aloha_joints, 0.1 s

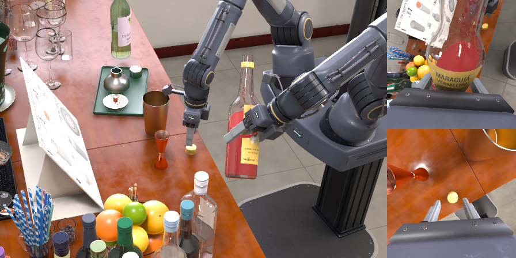R joints -30 50 -16 96 -12 39 -115, 486 -59 65, 5 0 -100, -60 -80 -3, 54. L joints -10 11 -22 100 22 45 -120, 517 249 292, 48 -40 -78, -87 -9 -48, 78. Torso joints 482. Base. Camera 1232 1271 1294, -39 -68 -62, -89 45 6
[-0.169, 0.185, -0.391, 1.737, 0.381, 0.788, -2.089, 0.71, -0.517, 0.877, -0.275, 1.671, -0.213, 0.689, -2.001, 0.49, 0.482, 0.000, 0.000, 0.000]

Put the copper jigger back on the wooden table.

[-0.171, 0.178, -0.391, 1.738, 0.377, 0.790, -2.086, 0.62, -0.507, 0.889, -0.270, 1.650, -0.192, 0.730, -1.987, 0.49, 0.483, 0.000, 0.000, 0.000]
